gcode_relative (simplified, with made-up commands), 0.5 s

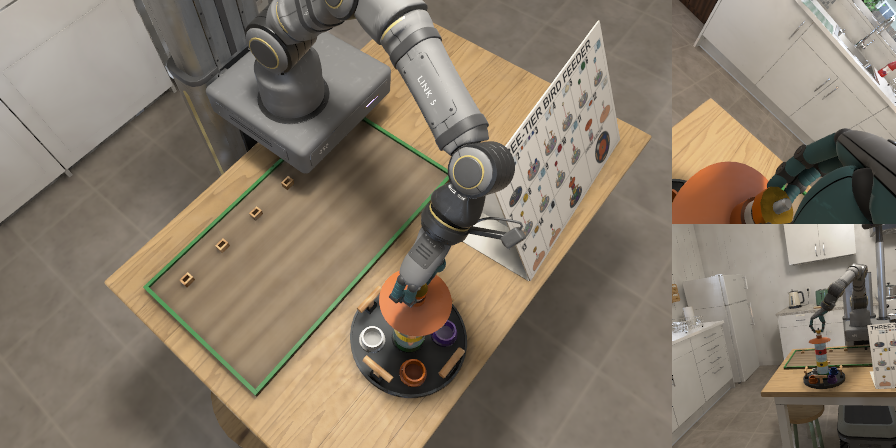R 526 -217 268, 1 1 -100, -14 -99 -1, 23, tips 12 22 104, 20 57 105, 6 58 104. Base. Camera 652 -477 1001, -35 32 -88, 76 64 -7

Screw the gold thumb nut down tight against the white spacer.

G91 G1 X-0.1 Y0.8 Z-0.2 A-0.1 B0.0 C-8.7 S7.9
M100 (thumb) 0.0 1.8 -0.9
M100 (index) 0.0 -2.0 -0.7
M100 (middle) -0.5 -1.6 0.1
